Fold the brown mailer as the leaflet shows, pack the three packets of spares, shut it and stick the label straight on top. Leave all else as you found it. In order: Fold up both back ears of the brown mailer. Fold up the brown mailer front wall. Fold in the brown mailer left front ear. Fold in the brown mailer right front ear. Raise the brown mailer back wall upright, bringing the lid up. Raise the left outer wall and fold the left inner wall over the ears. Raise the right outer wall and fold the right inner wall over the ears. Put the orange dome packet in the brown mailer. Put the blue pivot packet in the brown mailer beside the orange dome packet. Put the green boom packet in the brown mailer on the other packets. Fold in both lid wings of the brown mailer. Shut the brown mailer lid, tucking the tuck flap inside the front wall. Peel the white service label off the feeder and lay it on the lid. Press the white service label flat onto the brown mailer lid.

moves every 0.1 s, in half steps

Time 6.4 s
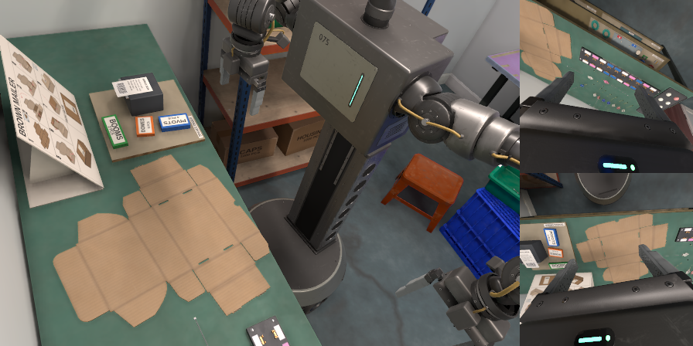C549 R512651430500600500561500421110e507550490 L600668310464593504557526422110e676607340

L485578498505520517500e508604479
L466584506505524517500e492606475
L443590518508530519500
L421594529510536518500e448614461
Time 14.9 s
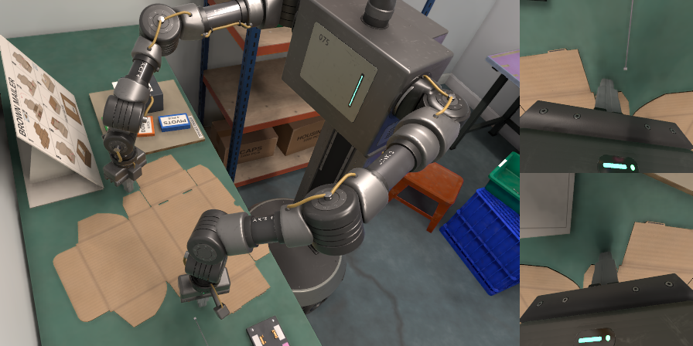C549 R443743422500600500554500584000e459642473 L504743342500600500404500471000e557643345

R512504486 L489504518
R514502483500500500500 L487502519
R509502489 L491502513
R506496492 L493496511503500501500
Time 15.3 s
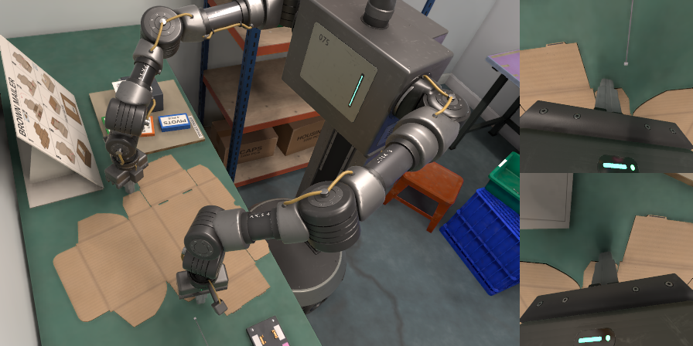C549 R444743421499600501554500584000e460643471 L503742344501600499405500470000e555643347

R506490492 L492490509
R507482489 L492482509
R509476489 L493476511
R510468486 L490468514
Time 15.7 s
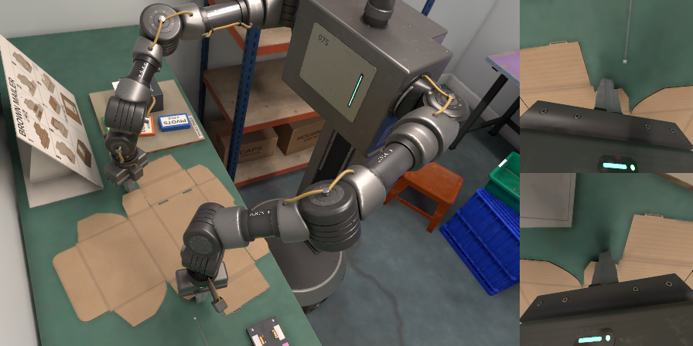C549 R444740421499600501555500584000e460640471 L502740344501600499405500470000e556641346

R514464483 L486462517
R518462478e503468491 L482460522
R523462472 L479462527
R527466465 L475466535
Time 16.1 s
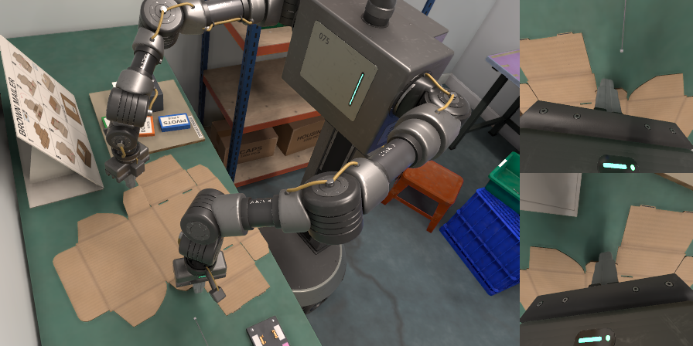C549 R446731418499600501554500584000e460634470 L500731347500600499405500470000e555636347

R528472462 L472472538
R531482457496500495500 L467480542505500503500
R531490457494500494500 L466486540508500504500
R533496458492500494500 L465494544509500508500
